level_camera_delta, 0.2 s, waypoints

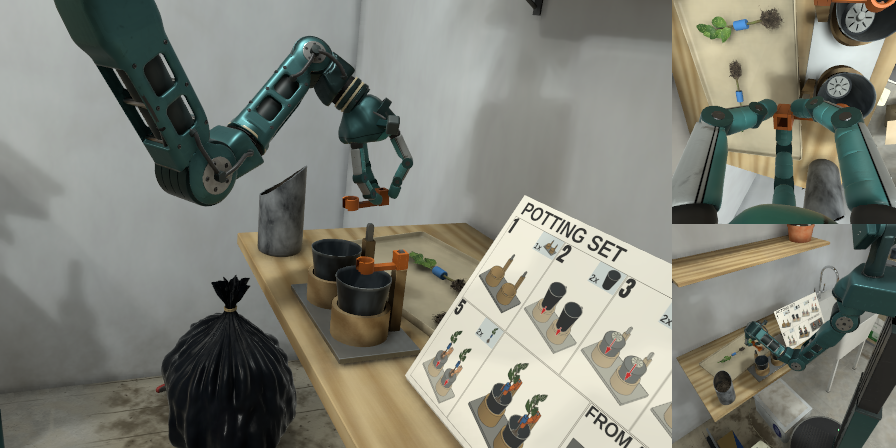R 98 286 1020, 29 96 -3, -95 30 11, 18, tips 0 -17 152, 15 9 152, -15 9 152. Base. Camera 1367, 2 32 95, 100 -7 0

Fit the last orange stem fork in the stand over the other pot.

R485517498499508500485t500513494i483490490m517490490 B500500500
